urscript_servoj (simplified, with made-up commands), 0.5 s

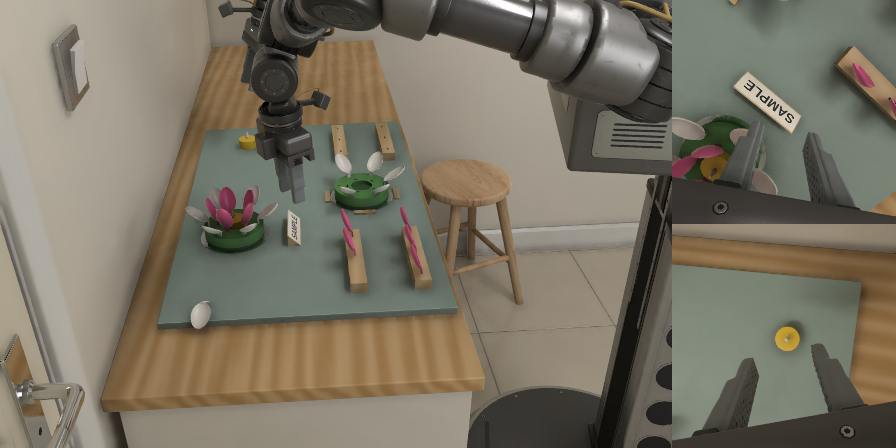R joints 107 23 -123 62 -52 22 -75, 731 -259 160, 29 18 -94, 52 -85 0, 49. L joints 111 10 -127 89 -54 25 29, 561 115 110, -5 -6 -100, -64 77 -2, 37. Torso joints 745. Base. Camera 299 1152 679, 15 -84 -51, -99 -16 -3
right: servoj([1.8609, 0.3972, -2.1458, 1.0801, -0.9148, 0.3785, -1.3004])
right: rq_move(142)
left: servoj([1.9335, 0.1761, -2.2186, 1.5453, -0.9408, 0.4312, 0.5064])
left: rq_move(170)
set_torso([0.745])
set_base([0.000, 0.000, 0.0000])

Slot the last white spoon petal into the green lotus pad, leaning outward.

left: servoj([1.9466, 0.4983, -2.2500, 1.6595, -0.8913, 0.1350, -0.7738])
set_base([0.000, 0.000, 0.0003])
